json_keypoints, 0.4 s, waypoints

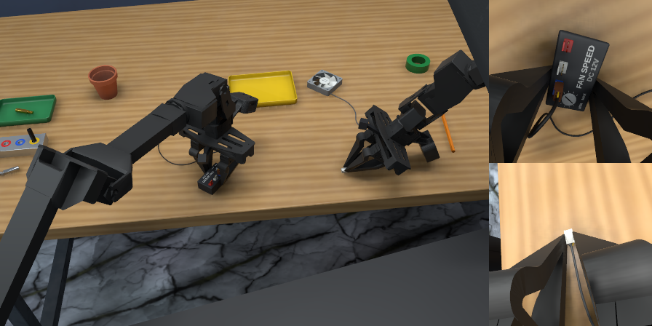R 397 -184 812, 13 64 -76, 99 -16 3, 7. L 456 71 815, -5 6 -100, 77 64 0, 34. Camera -244 165 1567, 68 -15 -72, -26 -96 -5
{"right": {"points": [381.8, -261.0, 902.7, 383.7, -182.2, 811.2, 410.6, -186.7, 812.0]}, "left": {"points": [461.6, 63.1, 934.9, 476.3, 87.8, 815.3, 434.7, 53.6, 815.2]}}

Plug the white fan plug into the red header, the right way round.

{"right": {"points": [386.3, -265.0, 928.8, 388.4, -182.6, 841.0, 407.4, -179.8, 846.3]}, "left": {"points": [460.4, 54.0, 936.8, 465.7, 77.9, 817.3, 438.3, 43.7, 817.3]}}
